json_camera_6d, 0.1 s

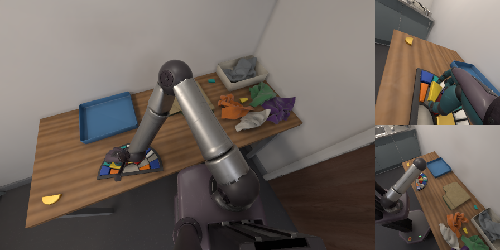R -364 202 755, -21 55 80, -95 -33 -3, 32, tips 15 14 124, 16 78 125, 6 45 62, -10 43 56, -22 42 51. Base. Camera 804, 0 -49 -87
{"arm": {"position": [-0.364, 0.202, 0.755], "rotation": [-0.248, 0.766, -0.593, -0.945, -0.326, -0.026], "gripper": 0.032, "thumb": [0.015, 0.014, 0.124], "index": [0.016, 0.078, 0.125], "middle": [0.006, 0.045, 0.062], "ring": [-0.010, 0.043, 0.056], "little": [-0.022, 0.042, 0.051]}, "base": [0.000, 0.000, 0.000]}

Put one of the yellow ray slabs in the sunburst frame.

{"arm": {"position": [-0.364, 0.203, 0.757], "rotation": [-0.269, 0.758, -0.595, -0.939, -0.343, -0.013], "gripper": 0.017, "thumb": [0.016, 0.030, 0.122], "index": [0.017, 0.063, 0.123], "middle": [0.006, 0.045, 0.062], "ring": [-0.010, 0.042, 0.056], "little": [-0.022, 0.042, 0.051]}, "base": [0.000, 0.000, 0.000]}
